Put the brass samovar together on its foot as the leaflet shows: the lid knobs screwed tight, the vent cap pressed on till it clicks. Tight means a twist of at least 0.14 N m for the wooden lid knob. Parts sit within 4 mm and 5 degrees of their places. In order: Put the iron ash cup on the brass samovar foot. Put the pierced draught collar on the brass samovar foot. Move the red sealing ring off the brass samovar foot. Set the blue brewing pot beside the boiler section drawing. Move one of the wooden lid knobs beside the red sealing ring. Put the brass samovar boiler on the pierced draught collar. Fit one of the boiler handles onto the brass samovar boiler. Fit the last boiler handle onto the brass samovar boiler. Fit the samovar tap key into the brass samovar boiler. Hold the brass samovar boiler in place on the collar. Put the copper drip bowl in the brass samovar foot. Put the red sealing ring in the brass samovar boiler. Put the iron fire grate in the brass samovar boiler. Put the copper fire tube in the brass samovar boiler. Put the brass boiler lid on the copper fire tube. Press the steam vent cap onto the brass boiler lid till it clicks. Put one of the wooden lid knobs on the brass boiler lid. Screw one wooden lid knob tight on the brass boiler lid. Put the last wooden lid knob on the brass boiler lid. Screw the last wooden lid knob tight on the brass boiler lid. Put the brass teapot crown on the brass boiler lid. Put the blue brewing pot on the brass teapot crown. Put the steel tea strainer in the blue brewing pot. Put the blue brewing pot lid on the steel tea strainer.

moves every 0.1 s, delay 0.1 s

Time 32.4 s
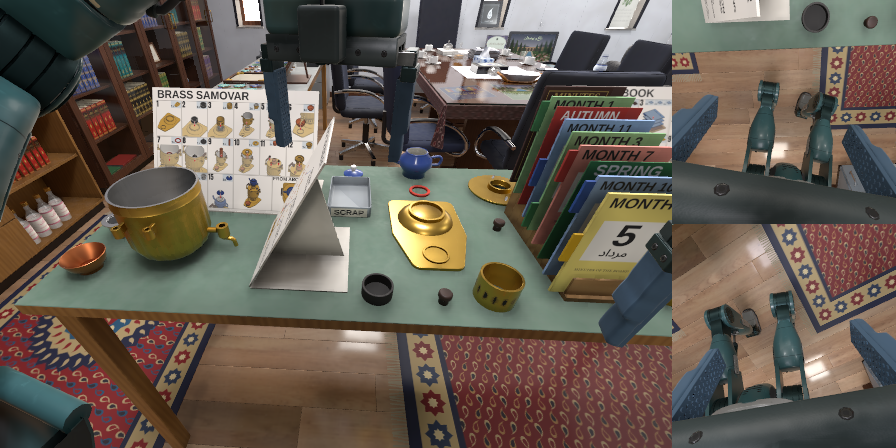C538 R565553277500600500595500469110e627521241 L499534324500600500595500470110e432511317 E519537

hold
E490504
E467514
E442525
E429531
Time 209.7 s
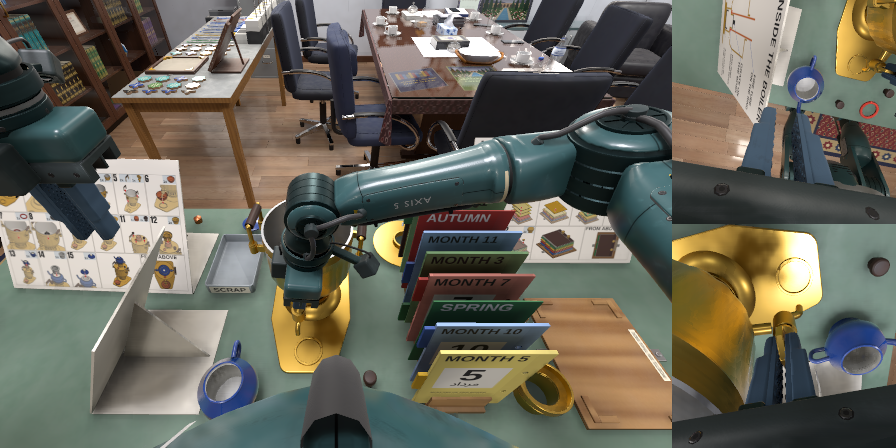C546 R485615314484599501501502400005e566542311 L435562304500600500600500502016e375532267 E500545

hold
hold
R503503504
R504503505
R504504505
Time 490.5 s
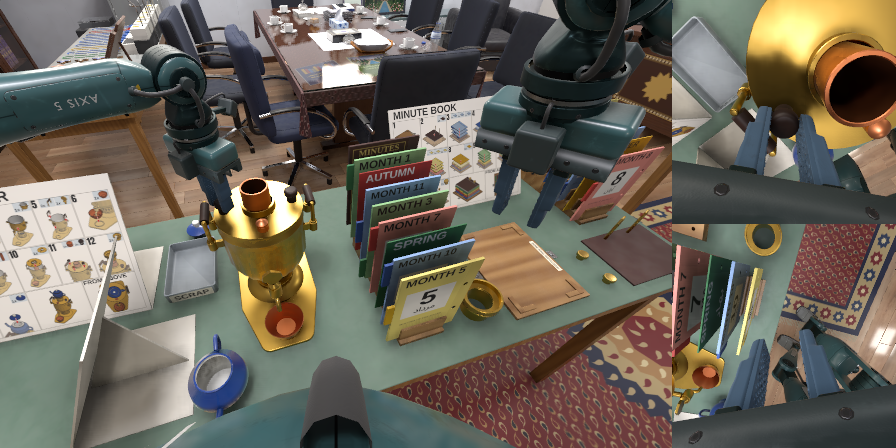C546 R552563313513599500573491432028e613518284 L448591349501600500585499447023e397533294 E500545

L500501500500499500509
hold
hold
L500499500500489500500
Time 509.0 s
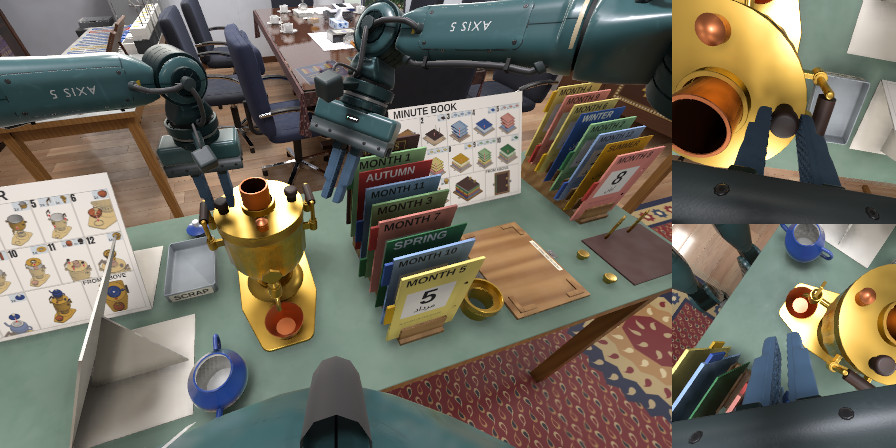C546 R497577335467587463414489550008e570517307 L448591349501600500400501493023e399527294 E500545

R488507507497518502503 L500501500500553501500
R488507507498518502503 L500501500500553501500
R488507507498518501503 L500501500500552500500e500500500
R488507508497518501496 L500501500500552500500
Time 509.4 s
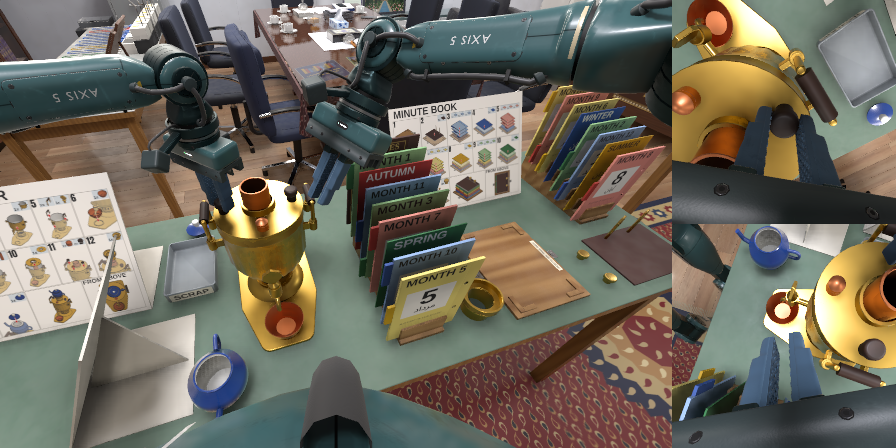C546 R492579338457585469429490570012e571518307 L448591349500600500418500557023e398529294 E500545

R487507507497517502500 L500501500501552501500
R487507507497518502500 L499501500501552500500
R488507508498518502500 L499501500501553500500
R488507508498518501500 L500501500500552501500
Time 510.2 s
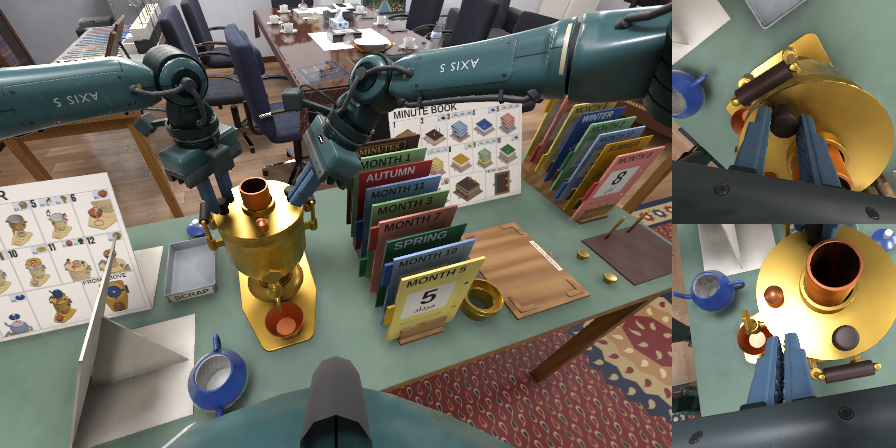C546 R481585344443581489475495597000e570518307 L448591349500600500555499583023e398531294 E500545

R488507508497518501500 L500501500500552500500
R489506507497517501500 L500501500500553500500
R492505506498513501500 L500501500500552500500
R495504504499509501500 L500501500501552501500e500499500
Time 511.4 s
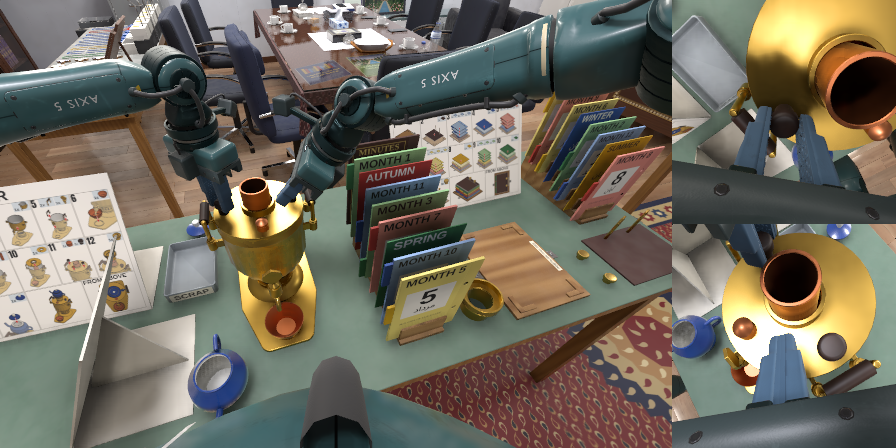C546 R475589348440580504506500600000e565514307 L448591349501600500586499448023e397533294 E500545

hold
hold
L501499500500496500500
L500499501500477500500
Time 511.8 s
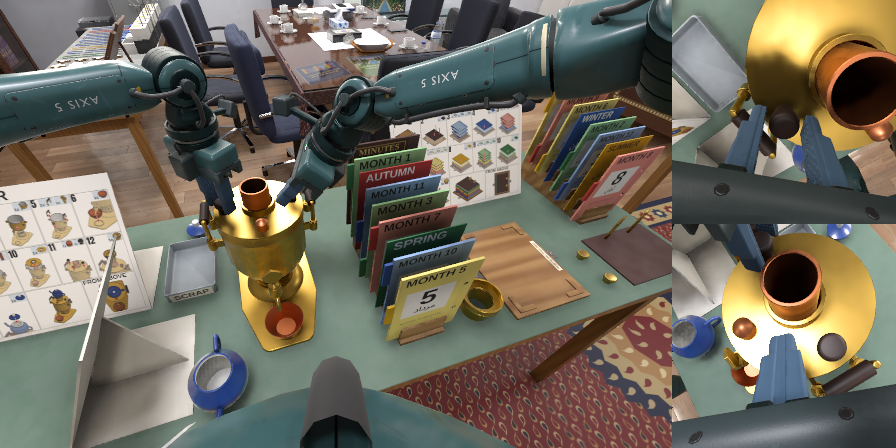C546 R475589348440580504506500600000e565514307 L448592349501600500587499450032e397533294 E500545

L500499501500457500500
L500500500500448500500
L500500500500446500500e501495500
L500499500500445499500
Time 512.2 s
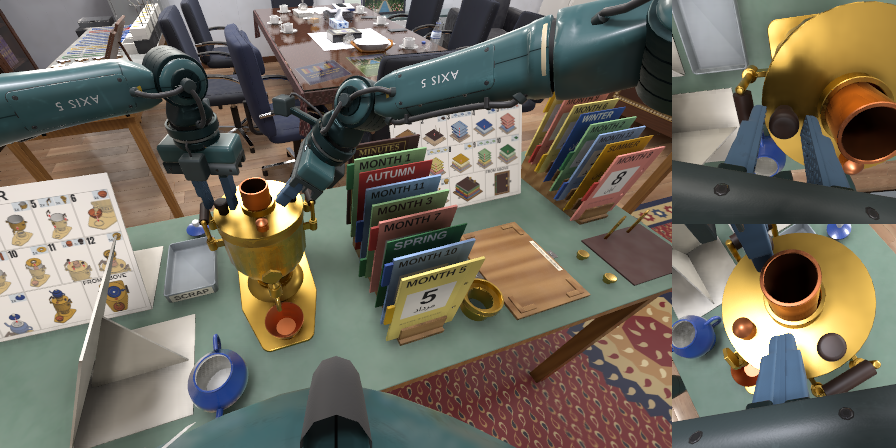C546 R475589348440580504506500600000e565514307 L448591349500600500598500517032e398532294 E500545

L500499500500445499500
L500500500500445499500
L500500500500445500500
L500500500500446500500e501495500
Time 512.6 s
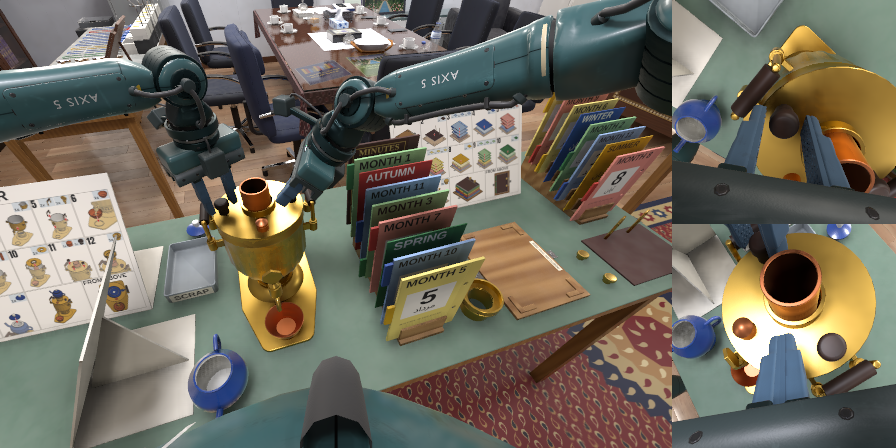C546 R476589348440580504506500600000e565515307 L448591349501600501563499577032e397532294 E500545

L500500500500446499500
L500500500500446499500
L500500500499445499500
L500500500499445499500e501496500
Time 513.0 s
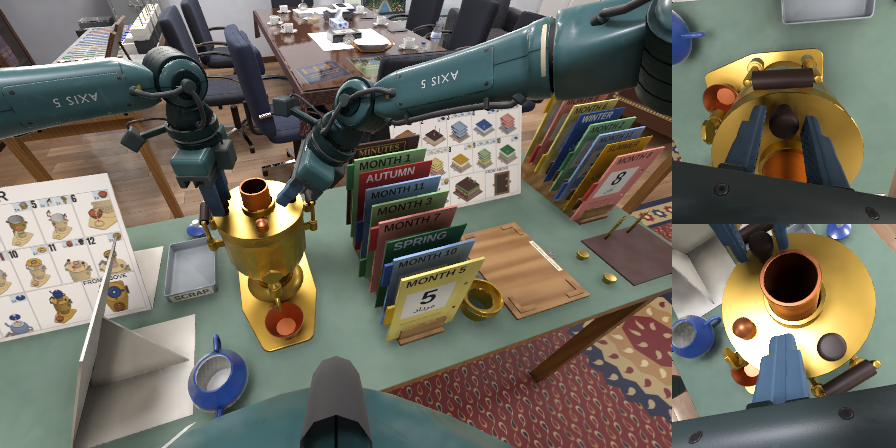C546 R476589348440580504506500600000e565515307 L448591349501600500478500598032e398530294 E500545

L500500500500446500500
L500500500500446500500
L500500500500446500500
L500500500500445500500e501494499
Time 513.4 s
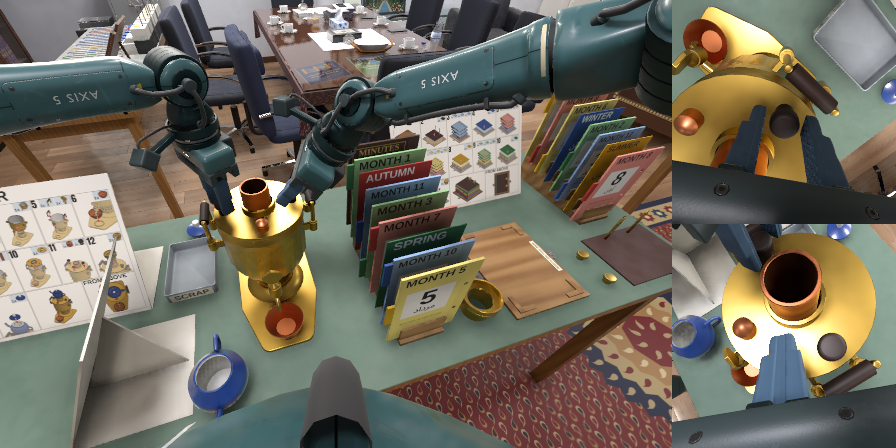C546 R475589348440580504506500600000e565515307 L448591349500600500415500552032e398529294 E500545

L500500500500445499500
L500500500500446499500
R500500500 L499500500500446500500
L500500500500445500500
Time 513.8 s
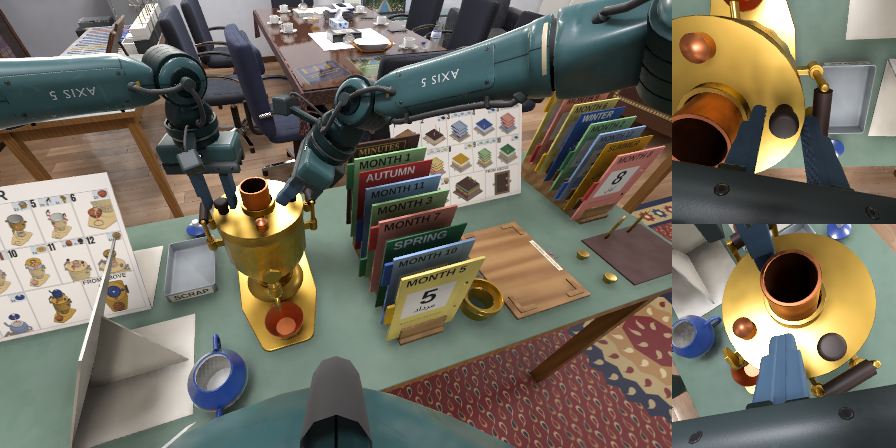C546 R475589348440580504506500600000e565514307 L448591349500600500403500475032e398527293 E500545

L501500500500445499500
L500500500500445499500e502493500
L499500500499446500500
L500499500499446500500
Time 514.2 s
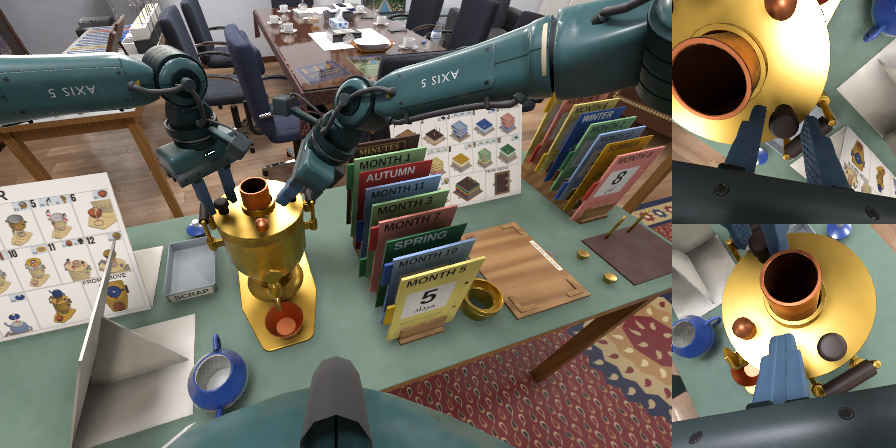C546 R476589348440580504506500600000e565514307 L448591349500600500443501418032e399525293 E500545

L501500500500445499500
L500500500500445499500
L499500500500449500500
L500500500500468500500
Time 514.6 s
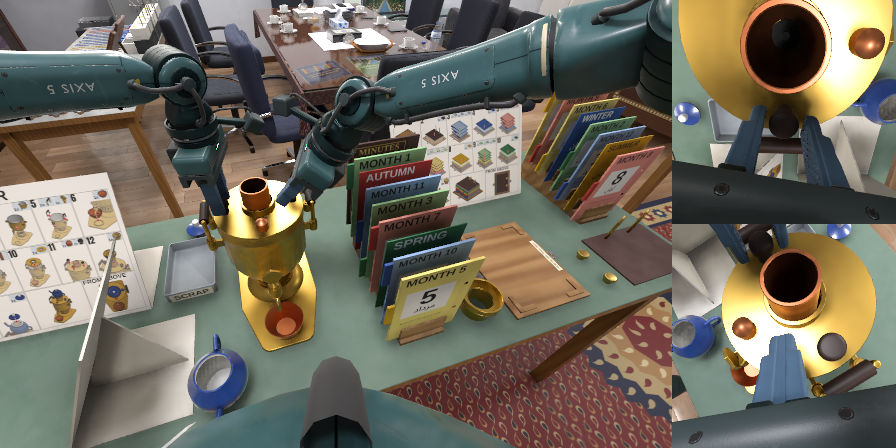C546 R476589348440580504506500600000e565514307 L448591349501600500519500402032e399524293 E500545

hold
L500500500
L499500500500500500468
hold
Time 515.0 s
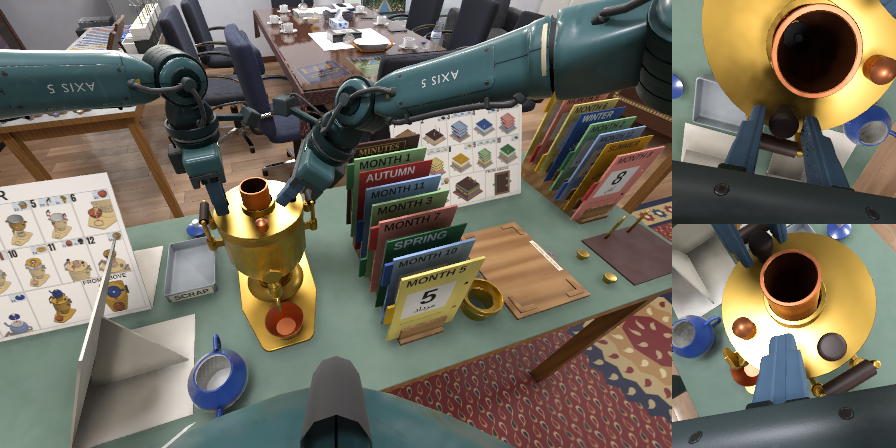C546 R476589348440580504506500600000e565514307 L448591349501600500537500407032e399523293 E500545

L500500500
hold
L500500500500504500500
R500503500 L500500500500522500500
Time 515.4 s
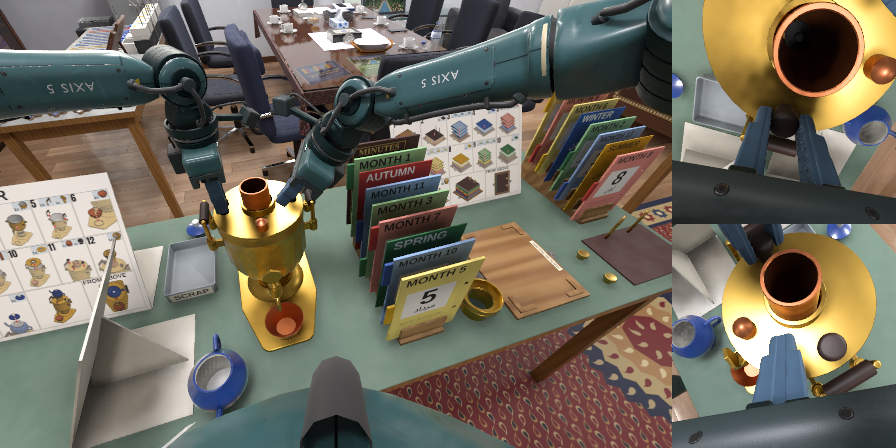C546 R476589348440580504506500600000e565514307 L448591349501600500536500407023e399523293 E500545

R501506499 L500501500500540500500e501500501
R501509499 L501501500500549501500
R502510499 L501501500500552501500
R502511499 L500501500500552500500
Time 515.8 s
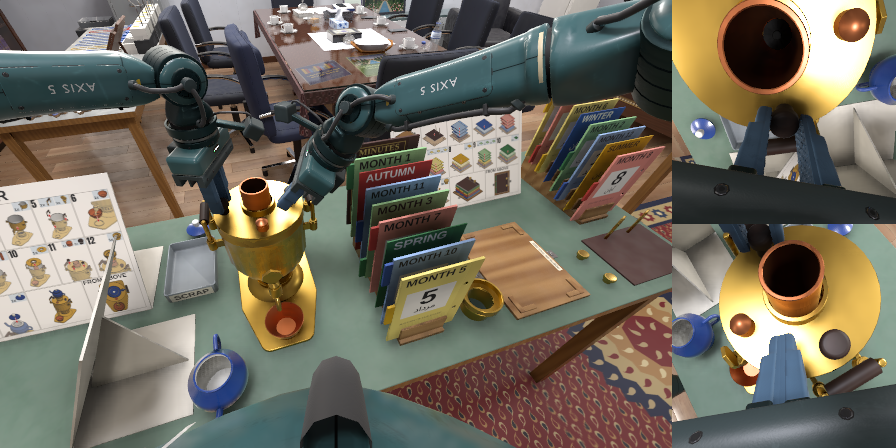C546 R476592347440580504506500600000e565516307 L448591349500600500480500402023e399524293 E500545

R502511499 L500501500500552500500
R501510499 L500501500500552501500
R501507499 L500501500500551500500
R501507499 L500501500500551500500
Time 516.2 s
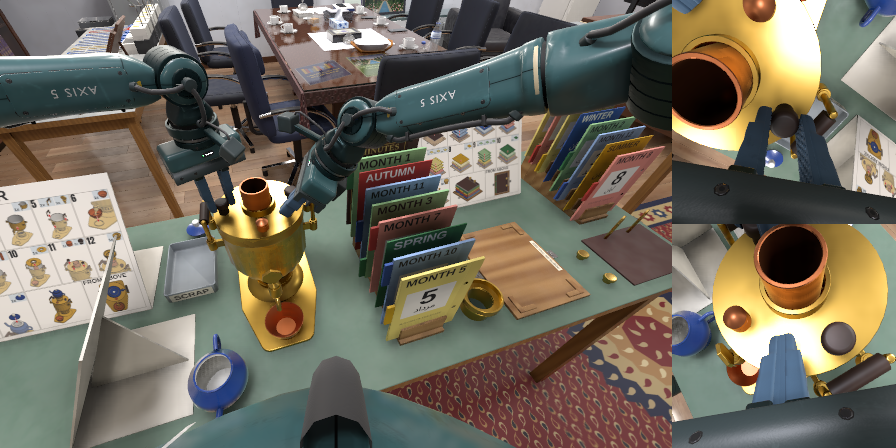C545 R476595347439579504506499600000e566518308 L448591349501600500413501451023e399527294 E500545

L500501500500552501500e499500499
L500501500500552501500
L500501500500552501500
L499501500500552501500
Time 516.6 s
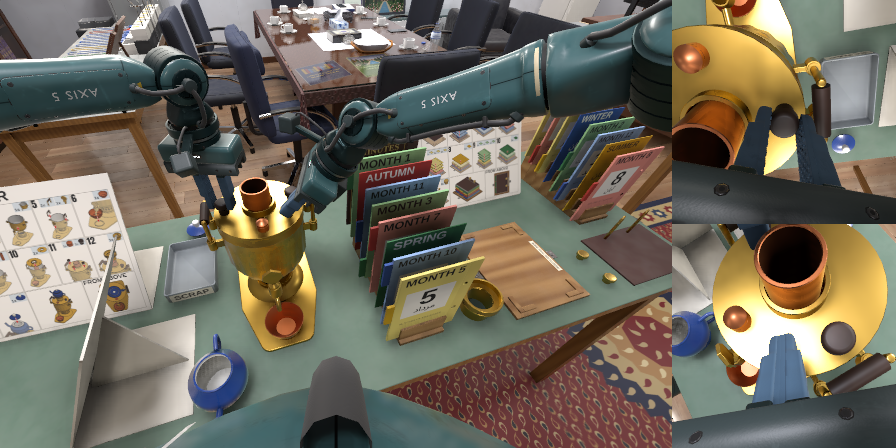C545 R476595347439579504506499600000e566518308 L448591349501600500401500516023e398527294 E500545

L499501500500552501500
L499501500500551501500
L499501500500551501500
L499501501500552501500
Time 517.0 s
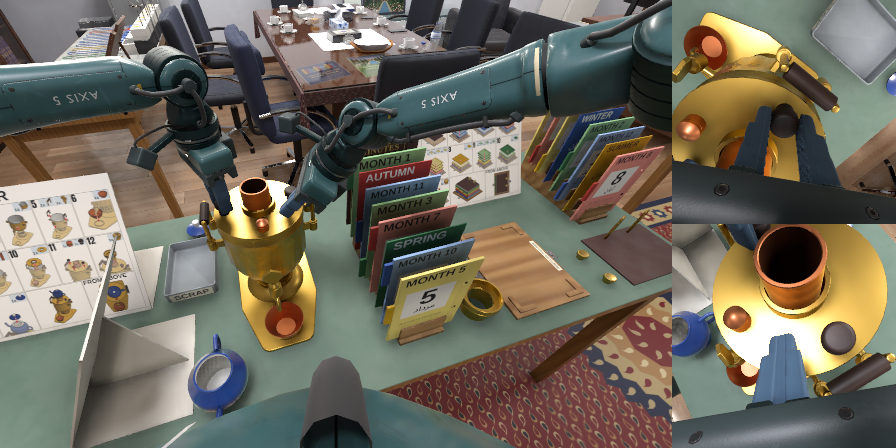C545 R476595347439579504506499600000e566518308 L448591349501600500440500580023e398529294 E500545

L499501501500552501500e500500500
L499501501501551501500
L499501501501548501500
L499501501500530500500
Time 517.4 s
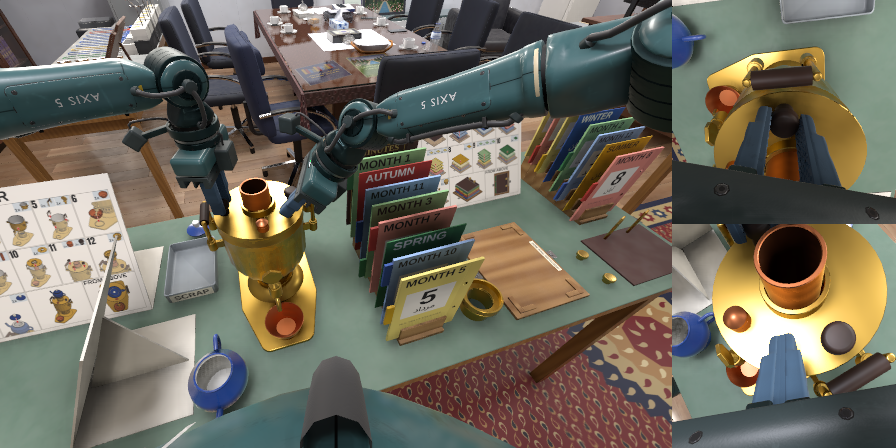C545 R476595347439579505506499600000e566518308 L448592349500600500511500599023e398530294 E500545

L499501501500512500500
hold
hold
L499501501500521500504
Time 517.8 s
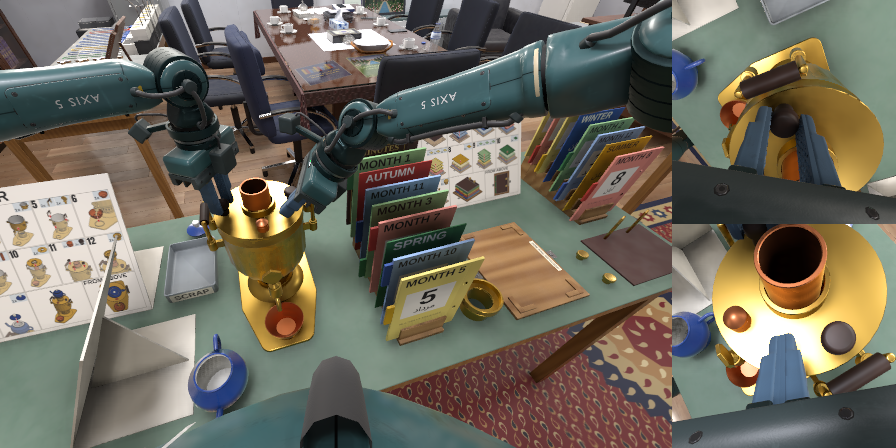C545 R476595347439579505506499600000e566518308 L448592349501600500529500596023e398531294 E500545

L499501501500544500500
L499501501501553501500
L499501501501554501500e500500500
L499501501500554501500
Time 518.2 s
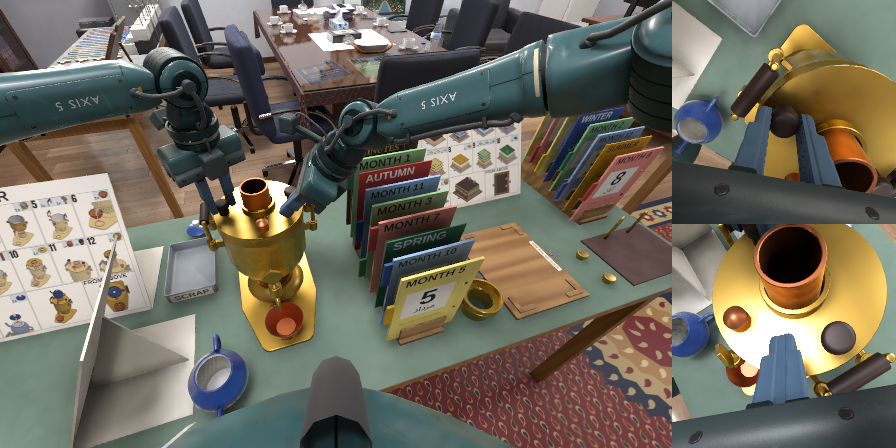C545 R476595347439579505506499600000e566518308 L448592349501600501584499554024e397532294 E500545

L500501501500551501500
L500501500500533500504
hold
hold
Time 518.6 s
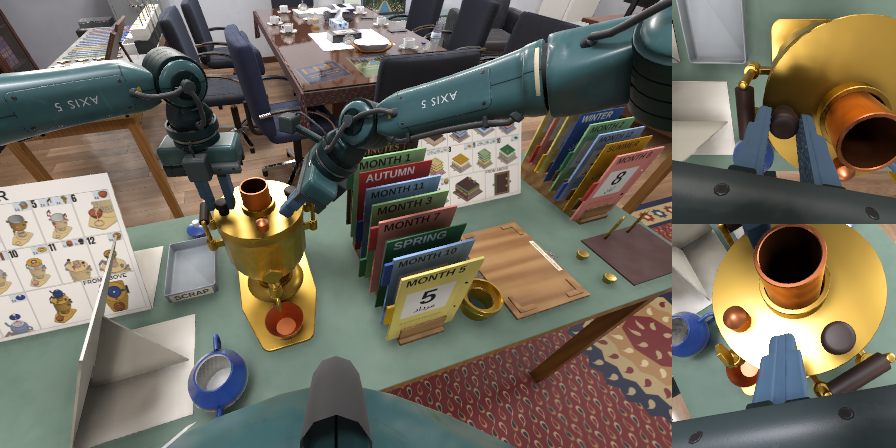C545 R476595347439579505506499600000e566518308 L448592349501600501600499508023e397532294 E500545

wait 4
L500500500
L500500500499499500500
R501507500
L500500499500499500500
R501507501 L500500499500498500500
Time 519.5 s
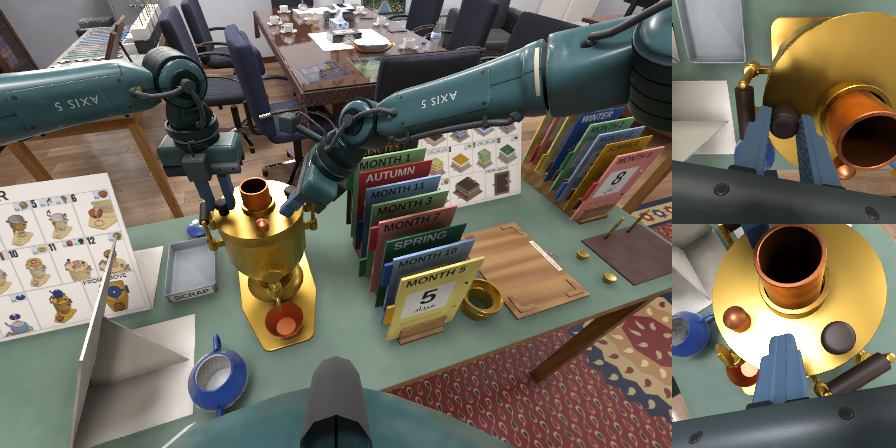C545 R476595347439579504506499600000e566518308 L448591349501600500600499509023e397533294 E500545

hold
R501506501
R501503501
R501499500
R501492500 L500500501500501500500
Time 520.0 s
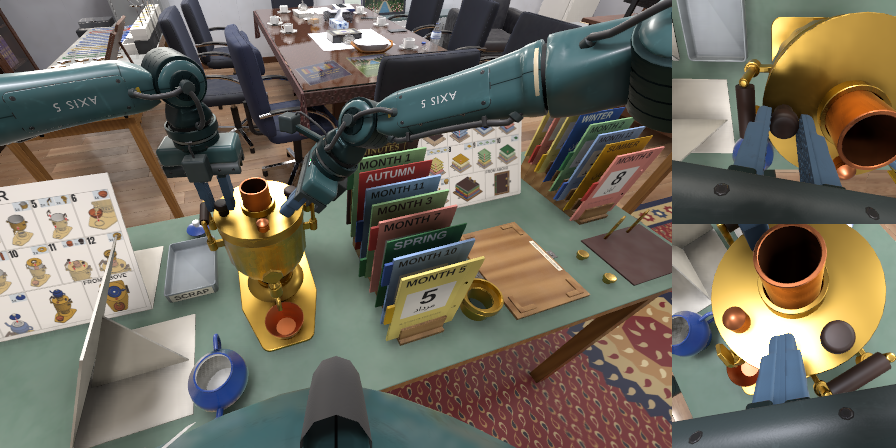C545 R476595347439579504506500600000e566518308 L448591348501600500599499511023e397533294 E500545

R500486499 L500500502
R499486499
R499489499
hold
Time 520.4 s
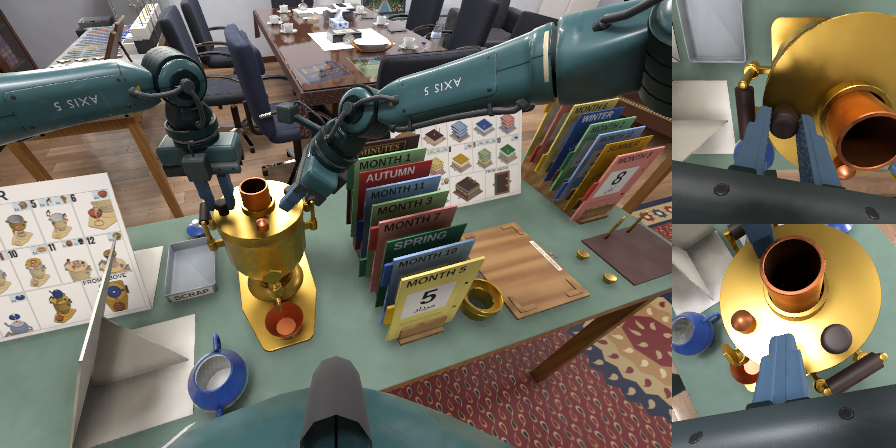C546 R477591347440580504506500600000e566515307 L448591349501600500600499510023e397533294 E500545

hold
hold
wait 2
R501500501
hold
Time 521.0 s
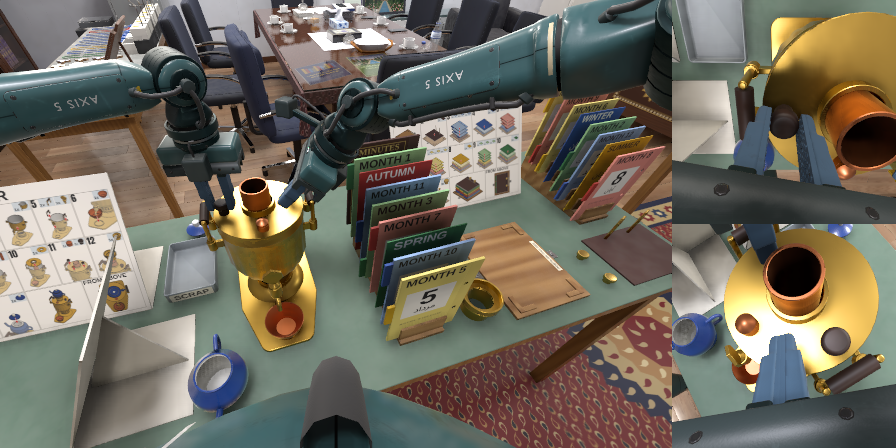C546 R476589347440580504506500600000e566514306 L448591349501600500600499510023e397533294 E500545

hold
hold
L500500500500500501514
L500500500500500501509
L500500500500500500500
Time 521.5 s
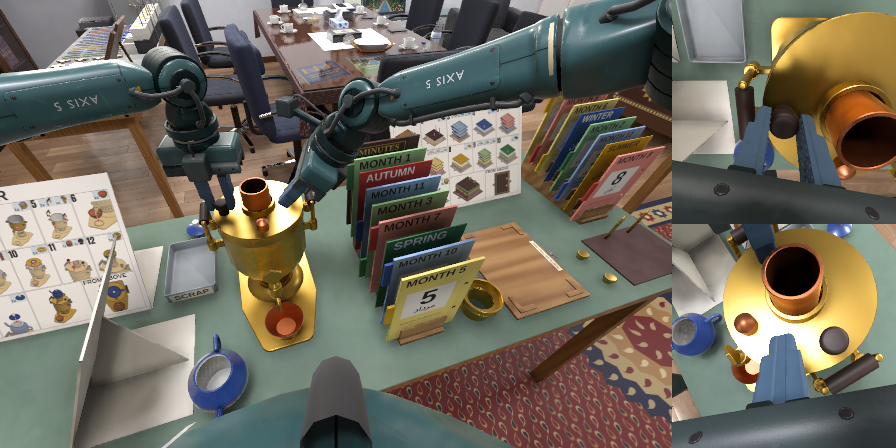C546 R477589347440580504506500600000e566514306 L448591349501600500600499510028e397532294 E500545

hold
L500500500500490500500
L500500500500471500500
L500499500500458500500e501495500
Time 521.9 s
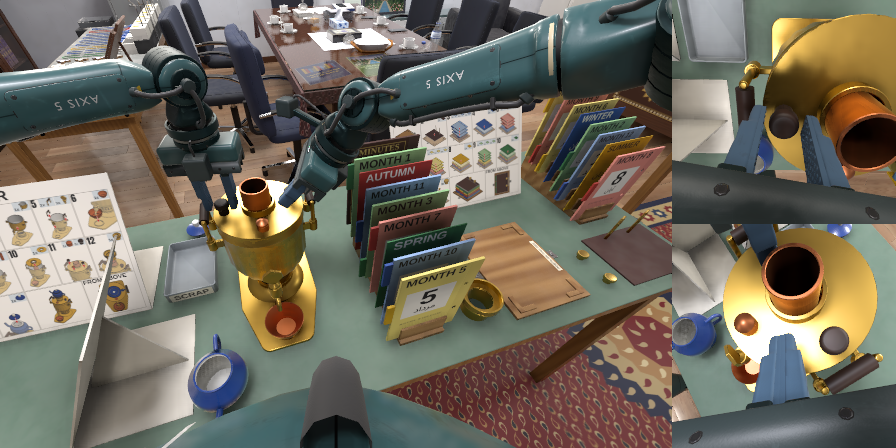C546 R477589347440580504506500600000e566514306 L448591349500600500598499521032e397532294 E500545

L500499500500454499500
L500499500500453499500
L500499500500452499500
L500499500500453500500
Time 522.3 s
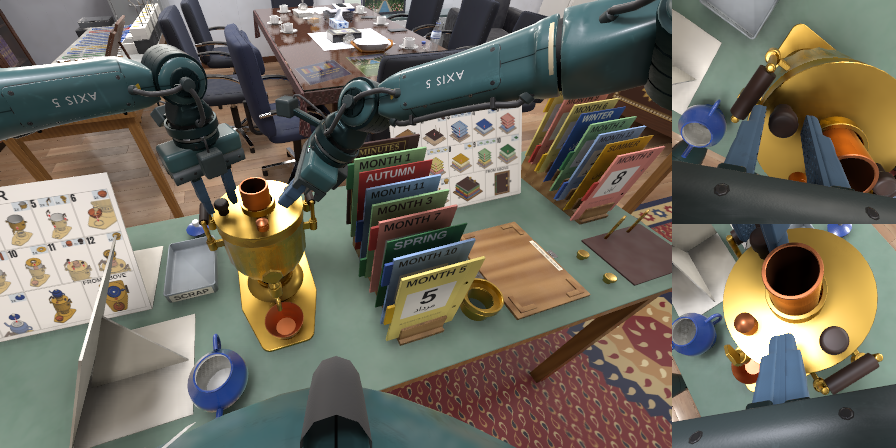C546 R477589347440580504506500600000e566514306 L448591349501600501570499572032e397531294 E500545

L500499500499453500500e501496500
L500499500499453499500
L500499500500453499500
L500500500500464500500
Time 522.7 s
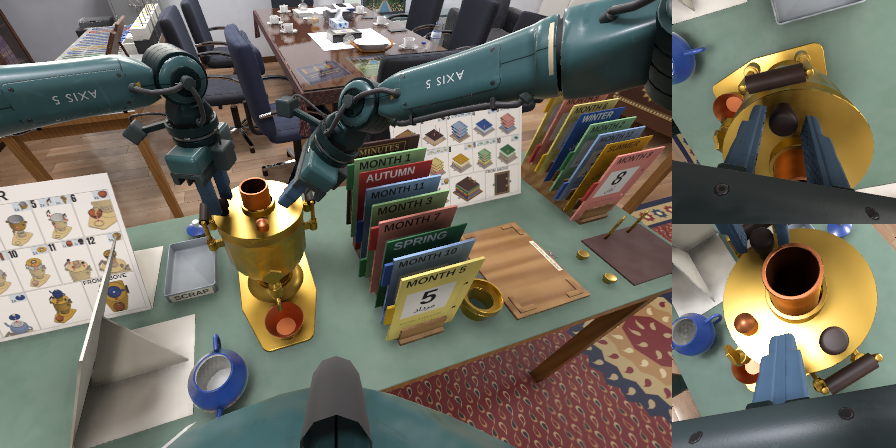C546 R477589347440580504506500600000e566514306 L448591349501600500498500600032e398530294 E500545

L500500500500482500500
hold
hold
R500494500 L500493500
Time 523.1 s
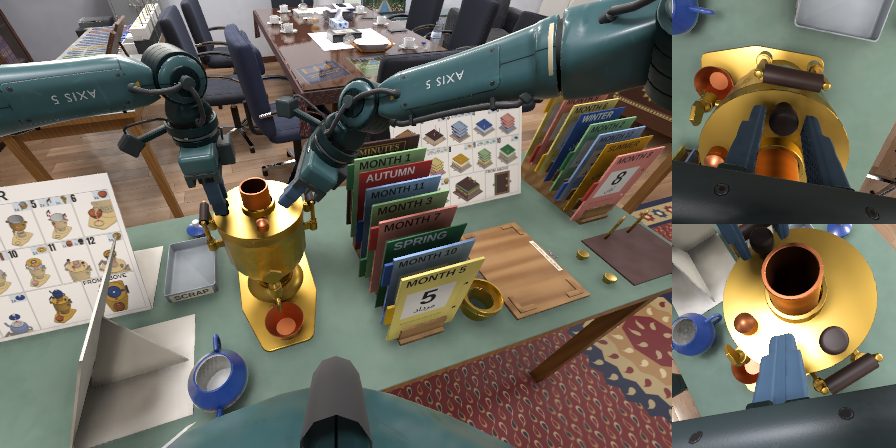C546 R477589347440580504506500600000e566514306 L448591349501600500474500597032e398530294 E500545

R503487499500500500514 L500486499500501500500
R515480498500499498508 L498480496500505500500
R528476496499498496515 L497478491500511500500e494489493
R538473495499496494500 L496481487500515501500e493489492
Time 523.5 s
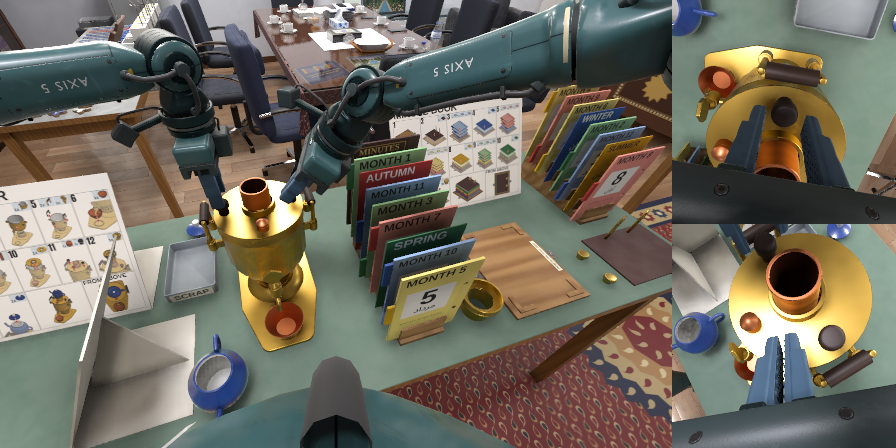C546 R479584347441580504506500600007e569511305 L448586348501600500477500597032e397528293 E500545

R543472494500496493513 L496489485500517501500
R546474494500496493500 L495493484500518500500
R548477493500496492510 L495493484500519500500
R551482493500495492500 L495493484500519500500
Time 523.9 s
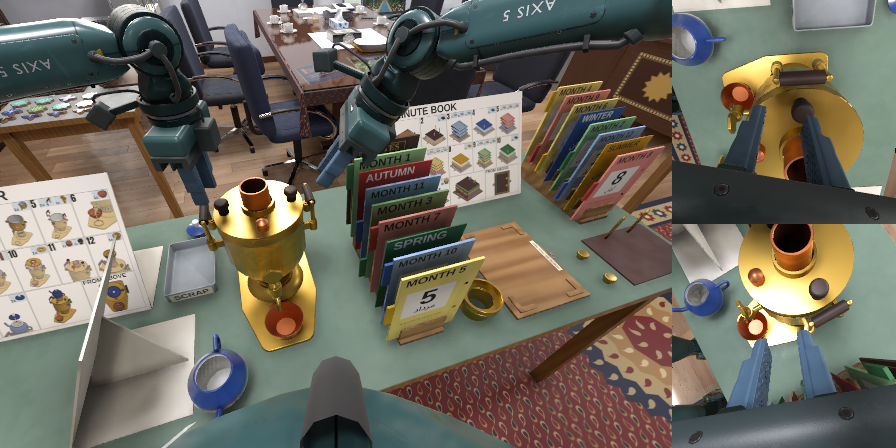C546 R497573345448585501501499600024e580503298 L446579342500600501501499600032e393525289 E500545

R553486493500495492511 L496493485499519500500
R554492494500495491500e530502485 L496493485499518500500
R554497494500495491511e531508486 L495493485500518500500
R555500493500495491500e532511485 L495493484500518501500
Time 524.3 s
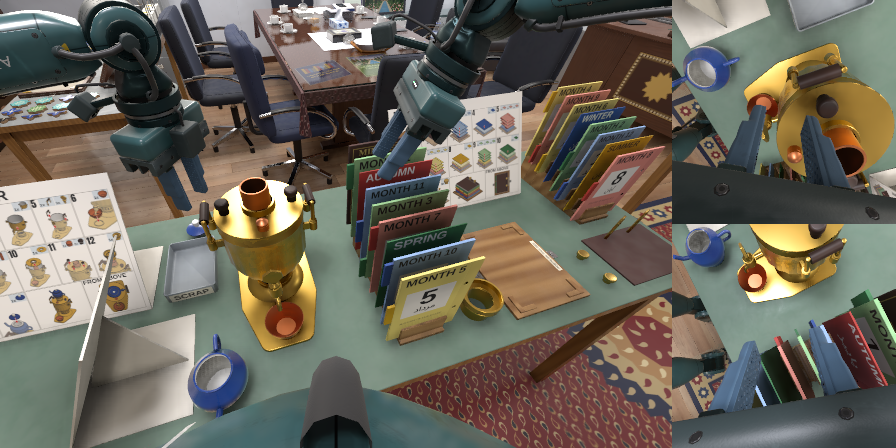C546 R521566342460592498493499600049e596501289 L444576334501600500532499595032e388525284 E500545

R556501493500495491511e531511483 L495493484500519501500
R556502493500495492500e527510483 L495493485500518500500
R555502494501495492512e527513483 L495494485499518500500
R555504494501496491500e525513483 L495494484499518500500
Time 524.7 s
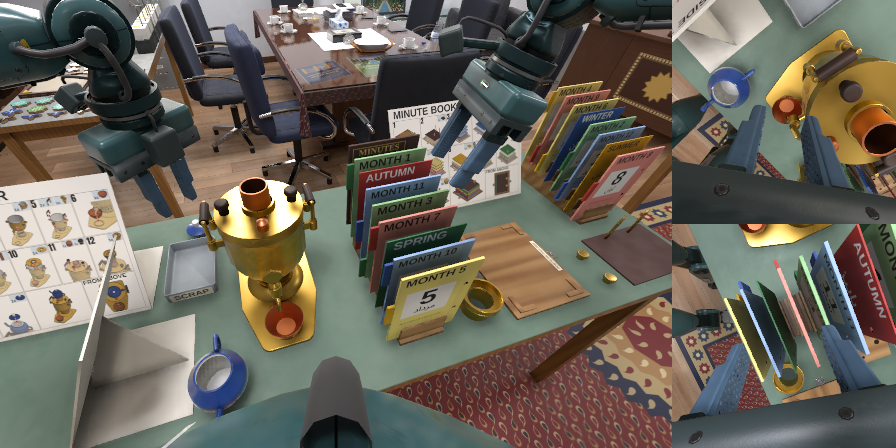C546 R542566340469595496486499599064e606504284 L442573328500600501554499584032e385525280 E500545

R554508494501496491512e522514484 L495493484500519500500
R551517494501495491500e520516486 L495493484500519500500
R546527495501495491508e518522490 L495493484500518500500
R535538497500496492500e514523495 L495493485500518501500
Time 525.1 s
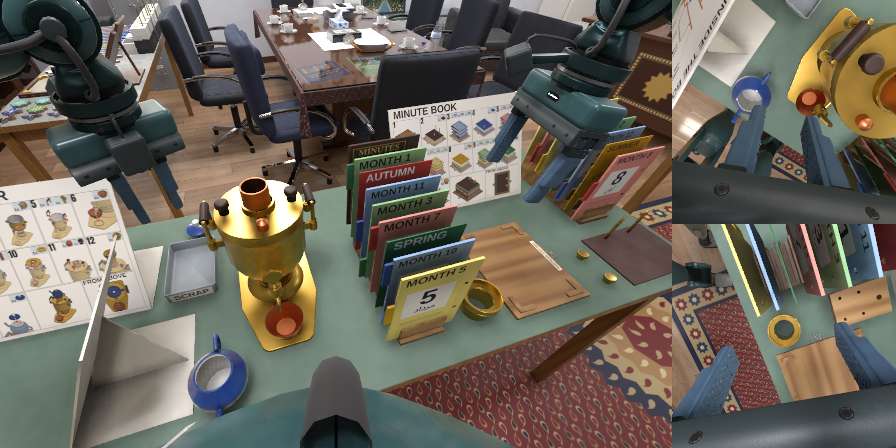C546 R565570338481598497479499598085e616511277 L440571322501600501575499566032e382525276 E500545

R523547498500497493504 L495493485499518501500
R512551500501497495500e505522504 L495493485499518500500
R505553500501497496504e502523507 L495494484500518500500
R502552500501498496500 L496493484500519500500
